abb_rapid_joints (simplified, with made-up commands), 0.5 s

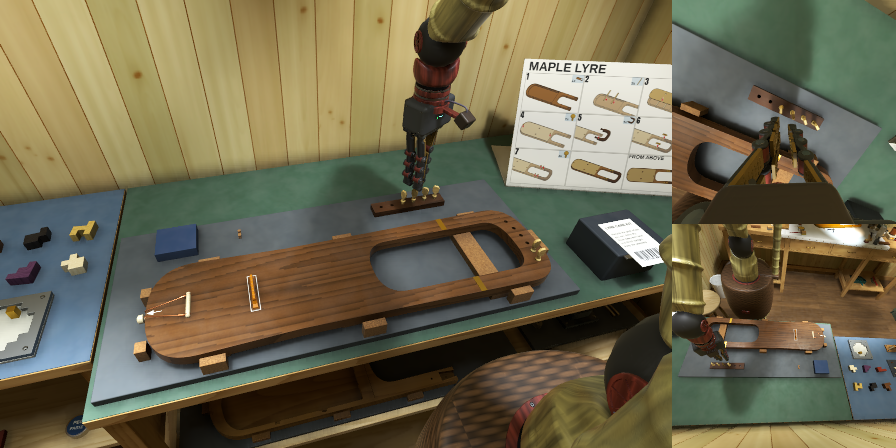R joints 1 18 29 90 0 44 -32, 607 -7 115, -1 0 -100, 52 -85 0, 13. Torso joints 257. Camera -37 298 622, 72 -14 -68, -19 -98 0
MoveAbsJ [0.7,17.5,29.1,89.7,-0.1,44.1,-32.2], v10, fine, tool0;
g_MoveTo 13.0;
Set_torso [257.4];

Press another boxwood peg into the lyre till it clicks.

MoveAbsJ [-1.0,21.0,29.3,87.0,0.1,42.7,-24.5], v80, fine, tool0;
